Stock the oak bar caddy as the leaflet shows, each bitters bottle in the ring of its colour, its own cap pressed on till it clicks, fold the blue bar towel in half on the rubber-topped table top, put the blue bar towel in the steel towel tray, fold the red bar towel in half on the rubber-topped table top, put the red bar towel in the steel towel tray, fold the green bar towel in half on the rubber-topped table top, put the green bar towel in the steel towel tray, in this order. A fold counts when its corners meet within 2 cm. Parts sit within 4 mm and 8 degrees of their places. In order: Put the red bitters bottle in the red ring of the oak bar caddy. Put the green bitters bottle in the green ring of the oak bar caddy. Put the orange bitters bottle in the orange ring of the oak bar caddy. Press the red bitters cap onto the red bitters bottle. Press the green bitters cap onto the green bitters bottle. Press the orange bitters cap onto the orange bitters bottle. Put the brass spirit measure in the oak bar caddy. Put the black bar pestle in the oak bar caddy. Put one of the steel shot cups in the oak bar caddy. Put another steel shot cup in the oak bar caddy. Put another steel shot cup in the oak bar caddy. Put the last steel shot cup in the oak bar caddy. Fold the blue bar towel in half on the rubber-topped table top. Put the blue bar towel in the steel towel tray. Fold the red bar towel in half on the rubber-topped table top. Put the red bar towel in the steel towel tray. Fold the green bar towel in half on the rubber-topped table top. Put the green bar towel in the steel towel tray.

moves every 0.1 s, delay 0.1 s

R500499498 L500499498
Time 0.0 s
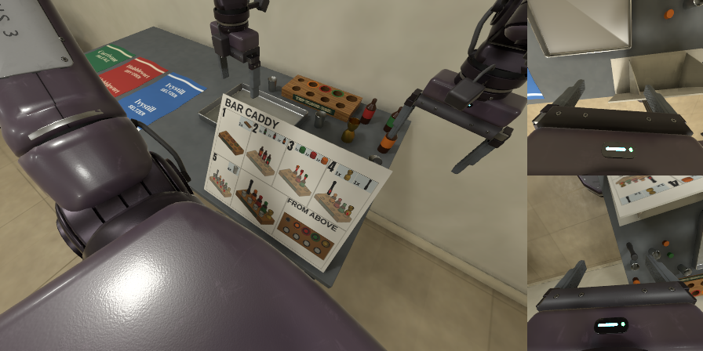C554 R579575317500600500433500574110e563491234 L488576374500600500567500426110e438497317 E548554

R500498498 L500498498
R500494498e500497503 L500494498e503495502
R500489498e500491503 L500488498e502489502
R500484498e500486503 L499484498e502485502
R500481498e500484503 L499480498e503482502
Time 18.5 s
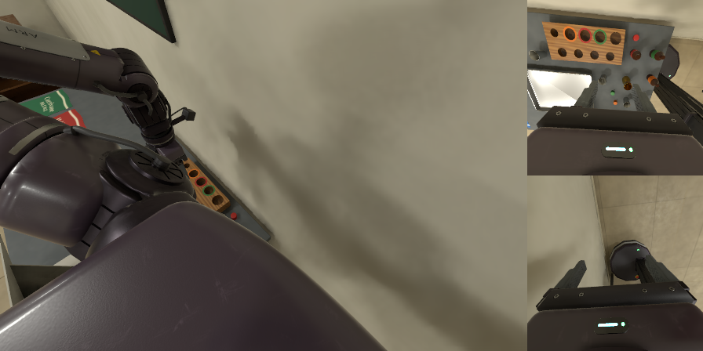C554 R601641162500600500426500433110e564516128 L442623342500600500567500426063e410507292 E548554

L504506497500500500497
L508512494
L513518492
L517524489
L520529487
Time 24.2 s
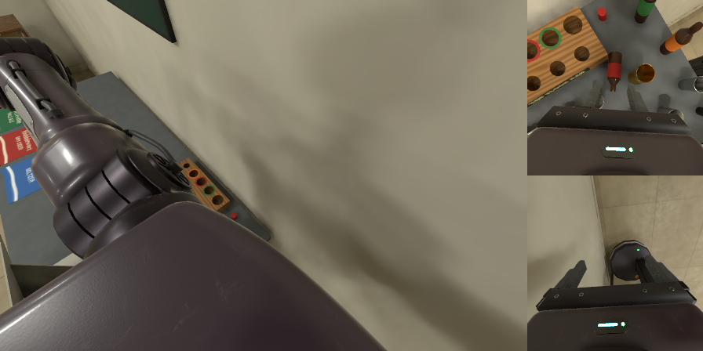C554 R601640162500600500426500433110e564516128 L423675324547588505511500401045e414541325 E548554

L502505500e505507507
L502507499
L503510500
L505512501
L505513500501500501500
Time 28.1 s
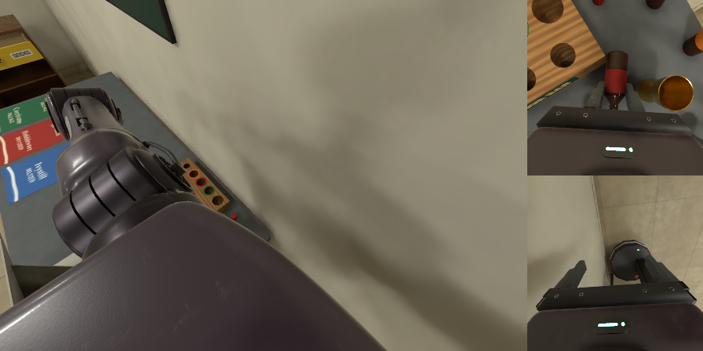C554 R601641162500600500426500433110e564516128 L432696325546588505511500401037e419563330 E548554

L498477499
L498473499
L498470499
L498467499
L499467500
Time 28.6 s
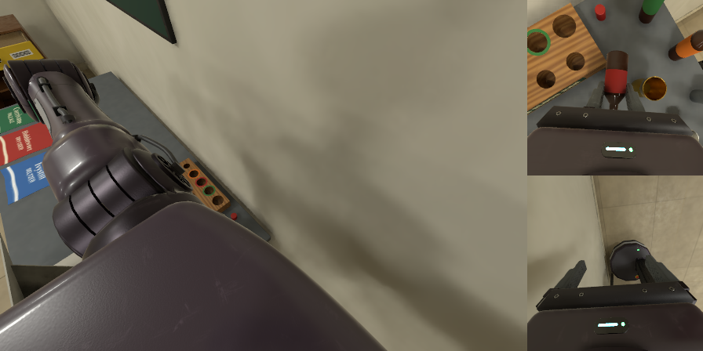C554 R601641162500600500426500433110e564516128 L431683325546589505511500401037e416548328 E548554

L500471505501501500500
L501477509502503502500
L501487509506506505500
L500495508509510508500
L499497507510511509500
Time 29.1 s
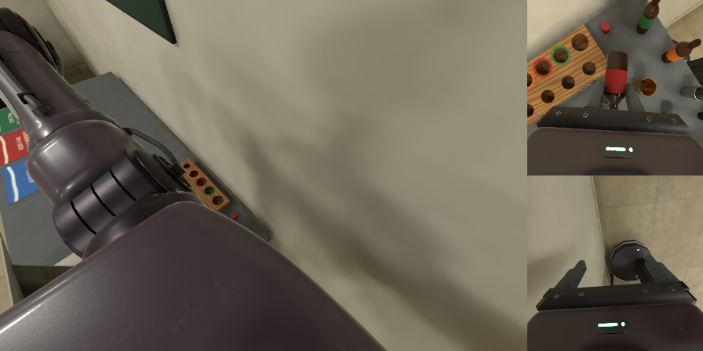C554 R601641162500600500426500433110e564516128 L431670328543590507506505400037e415533324 E548554

L499497508510511509500
L500498509510511509500
L500498510510511509500
L500497511510510509500
L500497512510510509500
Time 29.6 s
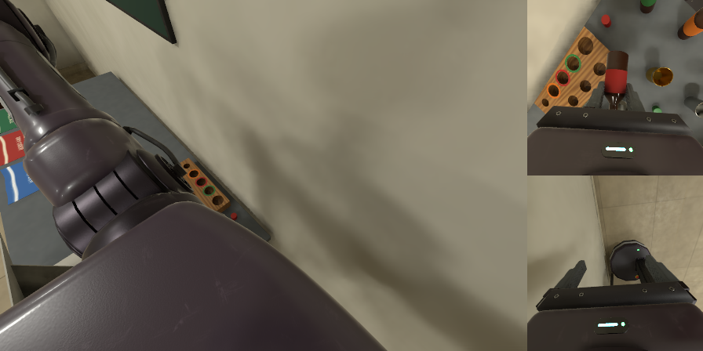C554 R601641162500600500426500433110e564516128 L431669333529594517482523404037e416528324 E548554

L502498512510511508500
L501498512510511509500
L501497512510511509500
L500497512510511509500
L501497512510510508500
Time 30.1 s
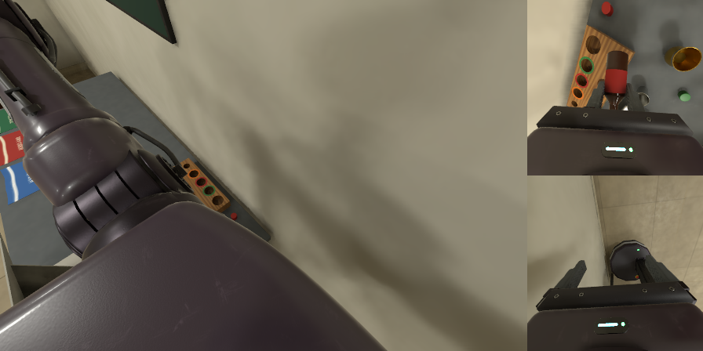C554 R601641162500600500426500433110e564516128 L431668340518594530458535416037e416528324 E548554

L502497511510510508500
L501497511510511509500
L501497512511511509500
L501496512510511509500
L501496512510511509500
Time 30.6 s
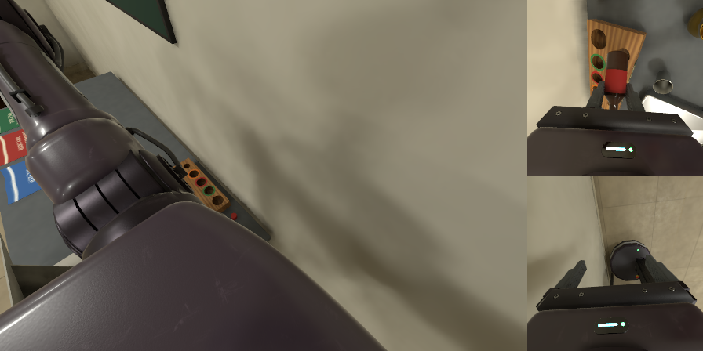C554 R601641162500600500426500433110e564516128 L432667347510589545436541435037e417530325 E548554

L502496512510510508500
L502497512510510508500
L502497512510511509500
L501496511510511509500
L502496511510511509500
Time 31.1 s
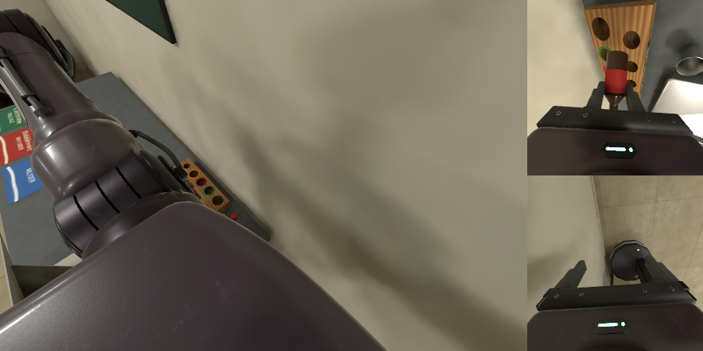C554 R601641162500600500426500433110e564516128 L433665354506580560418538458037e417535327 E548554

L502496511510511509500
L502496512511511508500
L503496511511511508500
L502496511510510509500
L502496510510510509500
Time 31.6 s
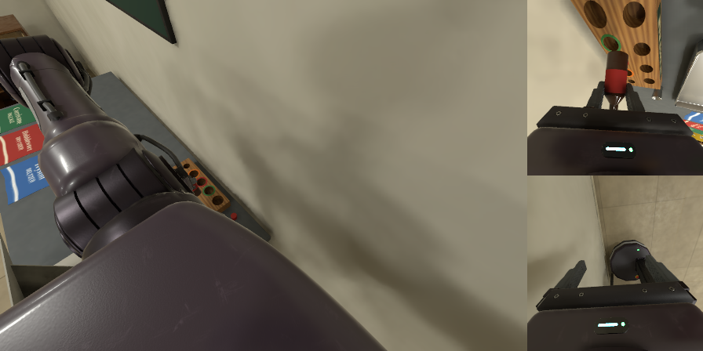C554 R601641162500600500426500433110e564516128 L434663361508568573406529483037e417544329 E548554

L502497509510511509500
L502498508510511509500
L502498507510511509500
L502498507510511509500
L502498507510510508500
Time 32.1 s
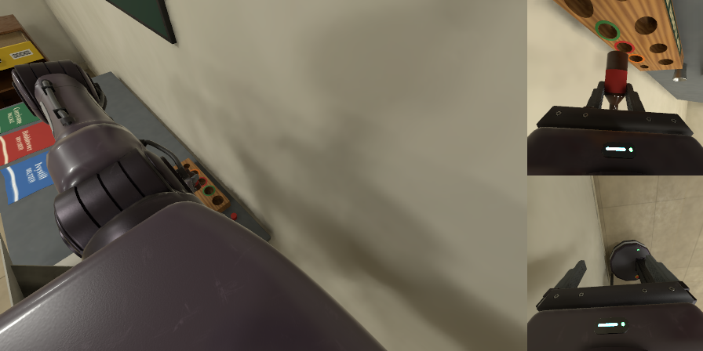C554 R601641162500600500426500433110e564516128 L435662366513556582401513507037e417553330 E548554

L502500509510509507500
L501506515506506505500
L501513521
L500516521
L499515516
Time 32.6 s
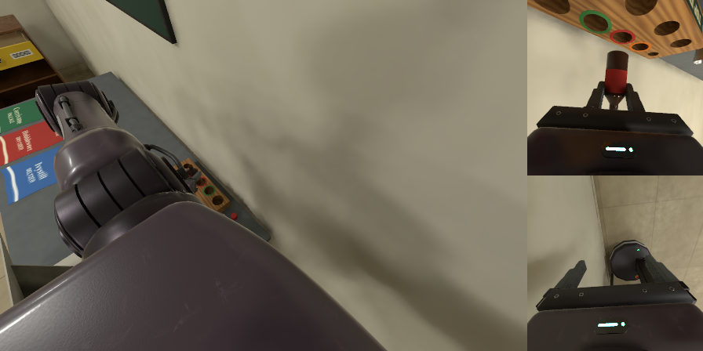C554 R601641162500600500426500433110e564516128 L436665374519546586402500521037e419561330 E548554

L498513510
L498510507
L499507504
L499503502
L499501500
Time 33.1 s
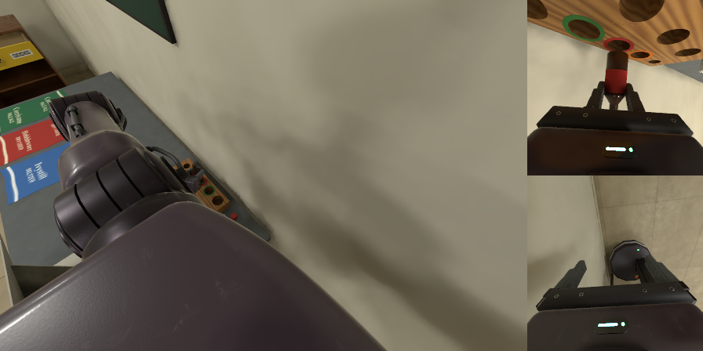C554 R601641162500600500426500433110e564516128 L436672380519547586402500521037e420566330 E548554

hold
L500499499
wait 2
L500500499
L500501499
L500503499
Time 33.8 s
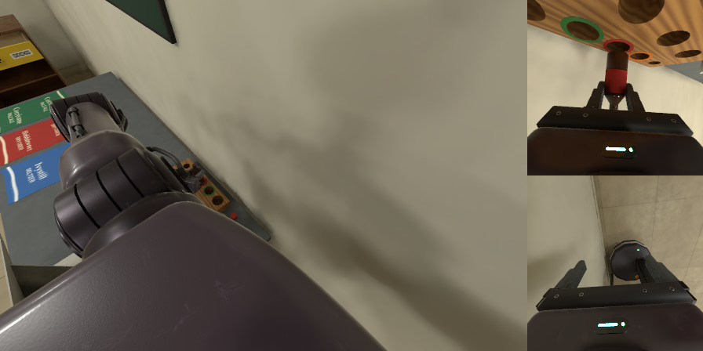C554 R601641162500600500426500433110e564516128 L436673381519547586402500521037e420567330 E548554

L500504499
L500504499
L499504499
L499505499
L500505499
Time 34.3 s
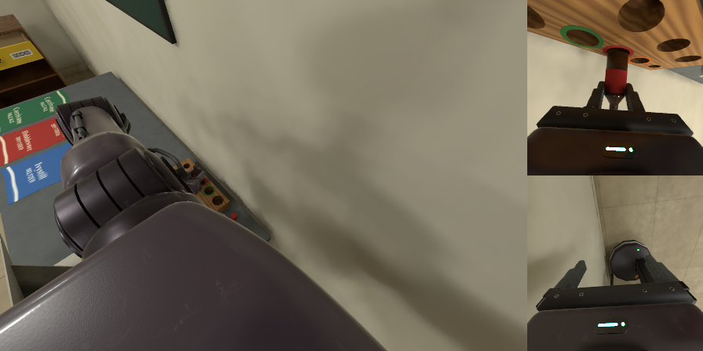C554 R601641162500600500426500433110e564516128 L436676381519547586402500521037e421569329 E548554

L500505499
L499504499
L499504498
L500505499
L500505499
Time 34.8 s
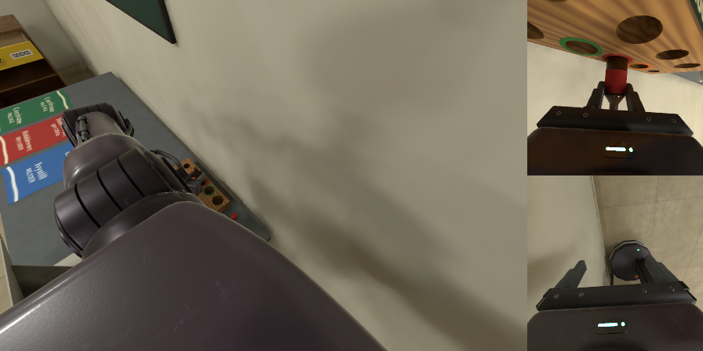C554 R601641162500600500426500433110e564516128 L436679381519547586402500521037e421572329 E548554

L499505499
L499505499
L500504499
L500504499
L500504499
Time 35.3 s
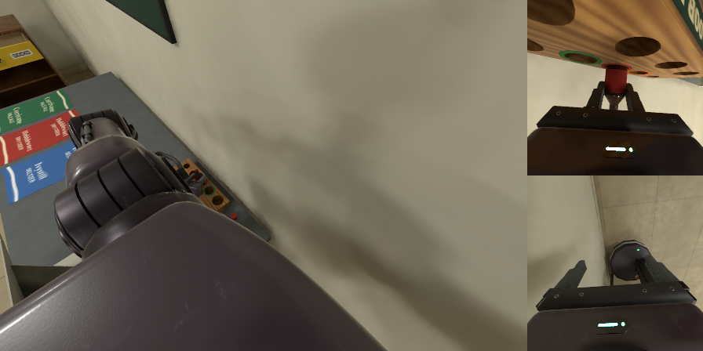C554 R601641162500600500426500433110e564516128 L436682381519547586402500521037e422575328 E548554

L500505499
L500499499
hold
hold
hold
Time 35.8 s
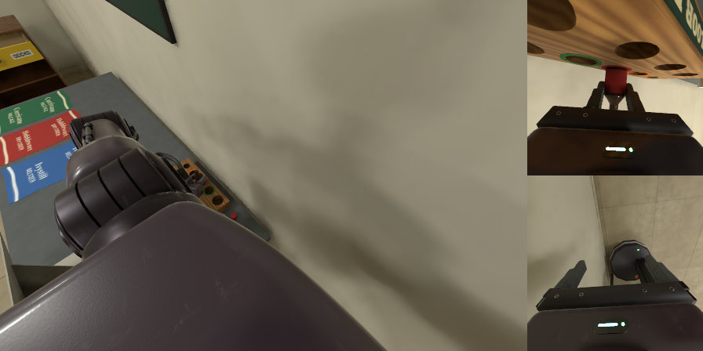C554 R601641162500600500426500433110e564516128 L435682381518547586402500521037e422576328 E548554

hold
hold
L500499499500500500513
hold
hold
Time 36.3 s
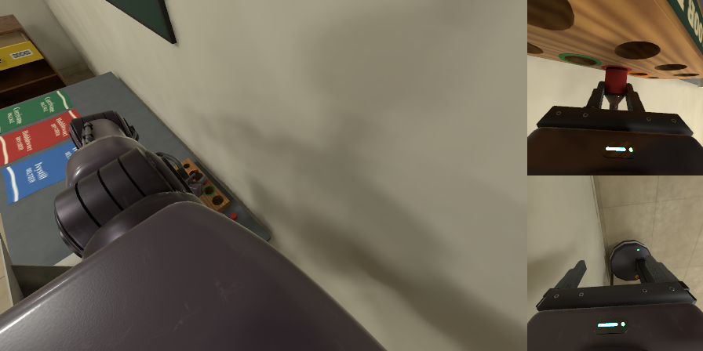C554 R601641162500600500426500433110e564516128 L436682381519547586402500521037e422576328 E548554

hold
hold
L499497497
L499494495
L498490492
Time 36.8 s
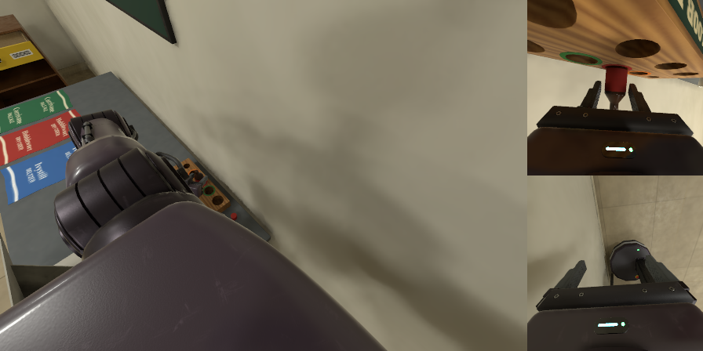C554 R601641162500600500426500433110e564516128 L436682380519547586402500521050e422575328 E548554

L497485489501500500503
L496480487
L496476486
L497475486
L498476488
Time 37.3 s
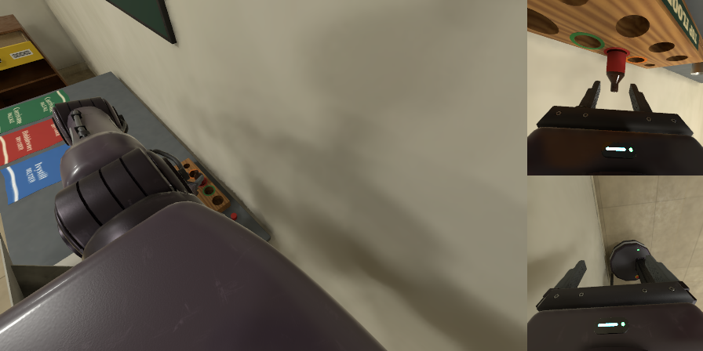C554 R601641162500600500426500433110e564516128 L434672374518546587402500521053e420568329 E548554

L498480491
L498485493
L499490495
L500494498
L500497499
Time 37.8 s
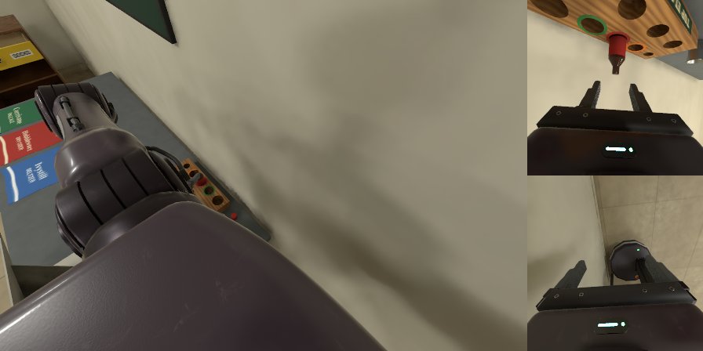C554 R601641162500600500426500433110e564516128 L433663370519546587402500521053e418561329 E548554

hold
hold
L500500499499499499500
L500499498
L501498497499497498500
L502499495499494497500
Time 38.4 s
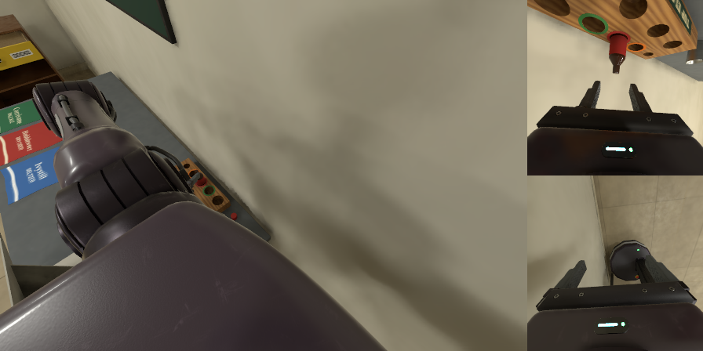C554 R601641162500600500426500433110e564516128 L434663370518547586402501520053e418560329 E548554

L504499494498492496500
L505498493497491495500
L505497492497489494500
L505498491496488493500
L505498490496487492500
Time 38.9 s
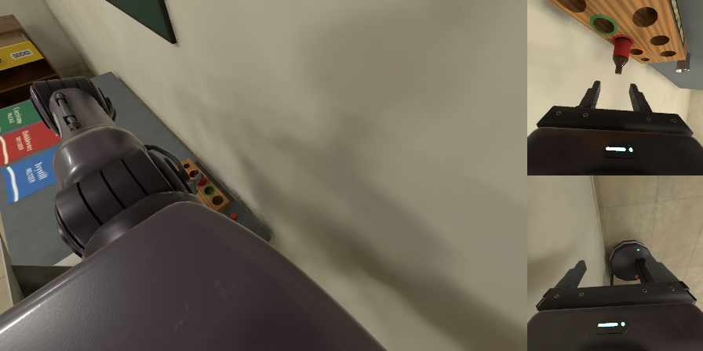C554 R601641162500600500426500433110e564516128 L436662366508550586401510504053e418559330 E548554

L506498489496486492500
L506498489496486492500
L506498489495486492500
L506498489495486493500
L506498489496486493500
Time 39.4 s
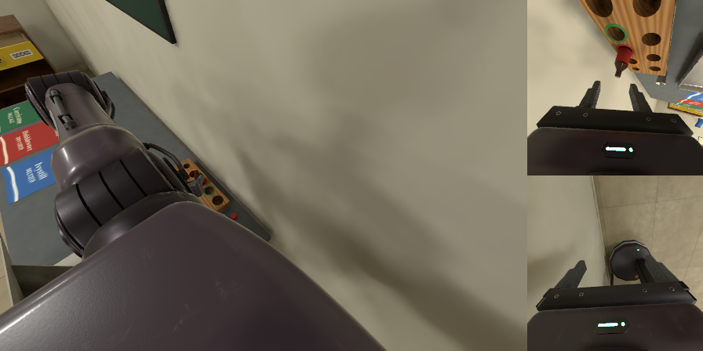C554 R601641162500600500426500433110e564516128 L439661361494557582406524477053e418556330 E548554

L506498489496486492500
L506498489496486492500
L507498489495486492500
L507499488495486492500
L507498488496486492500
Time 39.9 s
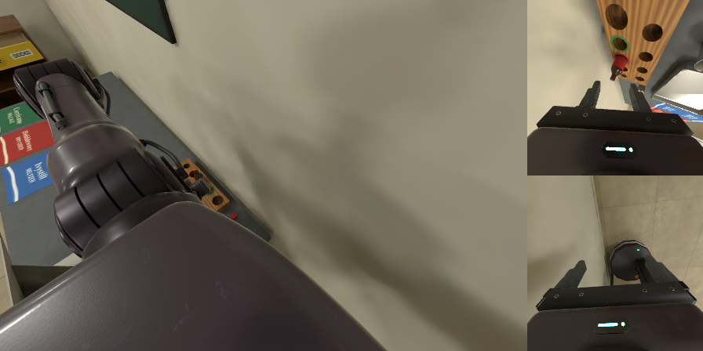C554 R601641162500600500426500433110e564516128 L443660355482565574420534451053e418551330 E548554

L507499488495487492500
L506499488495488493500
L505498488496488494500e490489489
L505499488496488493500e488497487
L505499489496488493500
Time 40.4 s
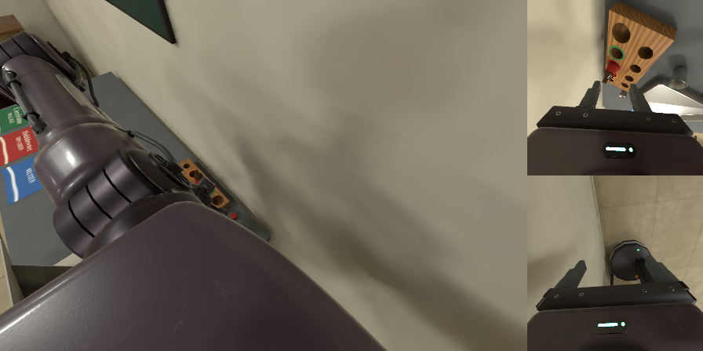C554 R601641162500600500426500433110e564516128 L447660349475573563439539431053e415543327 E548554

L504499488495488494500
L505499488495487493500
L505499488495486493500
L505499487495486493500
L506499488495486493500
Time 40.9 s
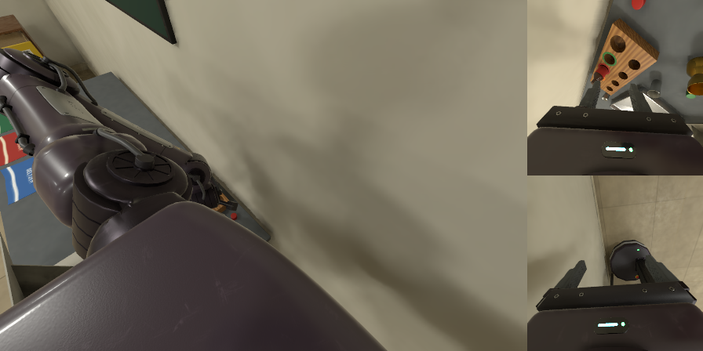C554 R601641162500600500426500433110e564516128 L451659343472581551463540416053e413548325 E548554

L506499487495485493500
L507498487496485493500
L508498488496486492500
L508498488495486492503
L508498487495486492500
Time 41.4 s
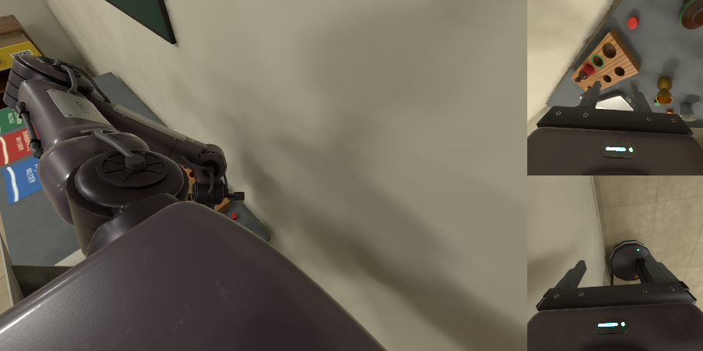C554 R601641162500600500426500433110e564516128 L455658337472589536493535407053e415550328 E548554

L508498487496486492500
L508498488496486493500
L509498488495486493500
L509498488495486492500
L509498488496486492500
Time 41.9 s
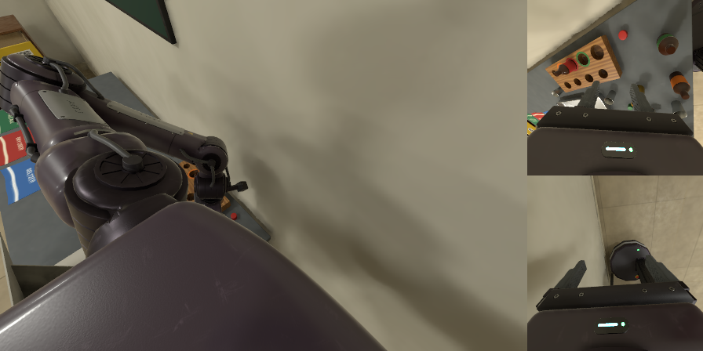C554 R601641162500600500426500433110e564516128 L460657330478595521523526406056e414550326 E548554

L508498489496486492500
L508499490495486492500e491498487
L507499491495487492500
L507500492496487492500
L504500493497489493500
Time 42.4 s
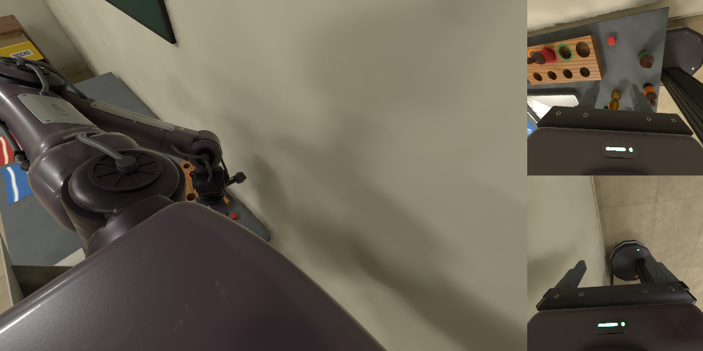C554 R601641162500600500426500433110e564516128 L465656325489599508550513414056e409548321 E548554

L503500495497491495500
L503500496497491495500
L505501495497492495500
L510505489498495497500
L516511485499497498500
